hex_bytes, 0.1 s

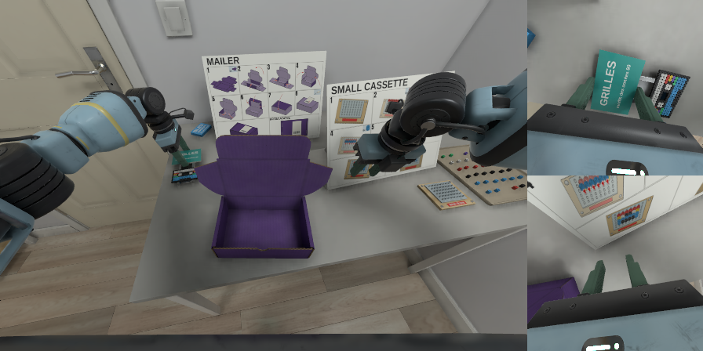R 258 331 311, 1 97 25, 100 -1 0, 38. L -284 428 479, 18 98 4, 22 0 -98, 69. Base. Camera 449, 0 75 67, 100 0 0

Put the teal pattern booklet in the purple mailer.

800800800800800800A7880E8007B5800800800670800800800
